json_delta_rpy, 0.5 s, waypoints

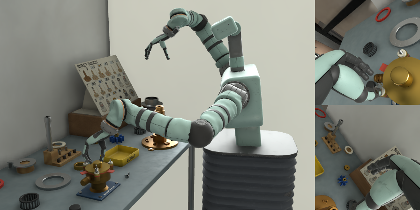R 403 1 442, 0 0 -100, 100 0 0, 81, tips 13 -10 103, 18 89 104, 3 90 105. L 529 506 145, 0 -1 -100, -88 -47 0, 26, tips 12 -20 105, 18 -58 105, 4 -58 106. Base. Camera 63 1647 667, 20 -95 -26, -98 -20 -1

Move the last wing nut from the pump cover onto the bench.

{"right": {"position": {"x": 0.4, "y": -0.2, "z": -0.1}}, "left": {"position": {"x": -4.9, "y": 10.4, "z": -26.8}, "rotation": {"roll": 0.3, "pitch": 0.1, "yaw": 2.8}, "grip": 0.33, "thumb": {"thumb_x": 0.1, "thumb_y": 0.8, "thumb_z": 0.0}, "index": {"index_x": 0.0, "index_y": 0.0, "index_z": 0.2}, "middle": {"middle_x": 0.0, "middle_y": -0.1, "middle_z": 0.0}}, "base": {"forward": 0.0, "left": 0.1, "turn_left": 0.0}}
